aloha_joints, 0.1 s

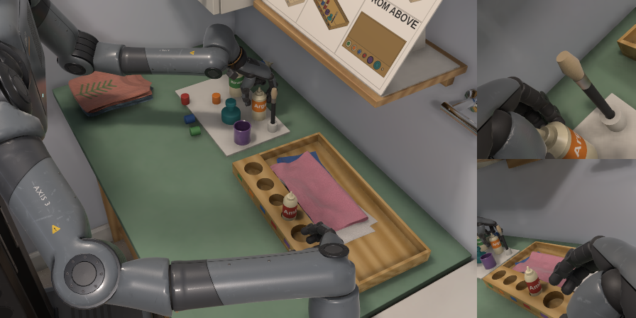R joints 18 54 -5 68 116 -83 -27, 527 -362 178, -32 70 -64, 87 48 8, 50, tips 16 14 124, 27 80 124, 6 80 125, -16 80 121. L joints 17 19 -22 86 4 -62 33, 631 217 73, 0 1 -100, -100 -8 0, 42, tips 17 -17 124, 26 -76 125, 6 -75 125, -13 -40 66. Torso joints 744. Camera 261 -930 991, 19 70 -69, 96 -27 -1
[0.298, 0.327, -0.380, 1.494, 0.075, -1.090, 0.574, 0.43, 0.017, -0.017, 0.124, 0.026, -0.076, 0.125, 0.006, -0.075, 0.125, -0.013, -0.040, 0.066, 0.317, 0.939, -0.096, 1.180, 2.023, -1.444, -0.473, 0.52, 0.016, 0.014, 0.124, 0.027, 0.080, 0.124, 0.006, 0.080, 0.125, -0.016, 0.080, 0.121, 0.744]

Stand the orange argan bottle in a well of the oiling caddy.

[0.297, 0.327, -0.380, 1.494, 0.075, -1.090, 0.574, 0.35, 0.017, -0.021, 0.124, 0.025, -0.070, 0.125, 0.006, -0.070, 0.125, -0.013, -0.040, 0.067, 0.317, 0.940, -0.096, 1.180, 2.023, -1.444, -0.472, 0.52, 0.016, 0.014, 0.124, 0.026, 0.080, 0.124, 0.006, 0.080, 0.125, -0.015, 0.080, 0.121, 0.743]
